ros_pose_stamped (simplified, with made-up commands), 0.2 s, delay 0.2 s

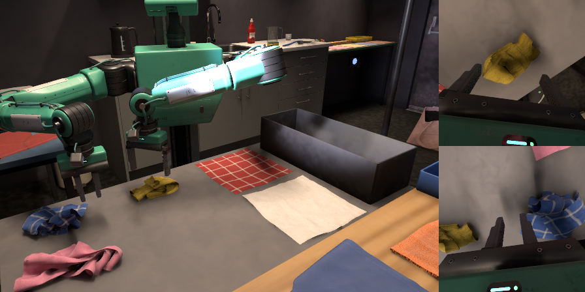R 570 -308 84, -1 2 -100, 27 -96 -2, 28. L 463 -149 85, 0 -1 -100, -53 -85 1, 105. Base. Camera 1364 -139 534, -90 20 -40, 23 97 -2
right_pose: {position: {x: 0.5704, y: -0.3081, z: 0.0840}, orientation: {x: -0.991, y: -0.135, z: 0.002, w: 0.008}}
right_gripper: {position: 0.0282}
left_pose: {position: {x: 0.4630, y: -0.1494, z: 0.0846}, orientation: {x: 0.961, y: -0.277, z: 0.001, w: 0.003}}
left_gripper: {position: 0.1054}
base: {forward: 0.0000, left: 0.0000, turn_left: 0.000}

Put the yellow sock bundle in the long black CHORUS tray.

right_pose: {position: {x: 0.5703, y: -0.3083, z: 0.0839}, orientation: {x: -0.991, y: -0.135, z: 0.002, w: 0.008}}
left_pose: {position: {x: 0.4614, y: -0.1443, z: 0.0819}, orientation: {x: 0.913, y: -0.409, z: 0.004, w: 0.003}}
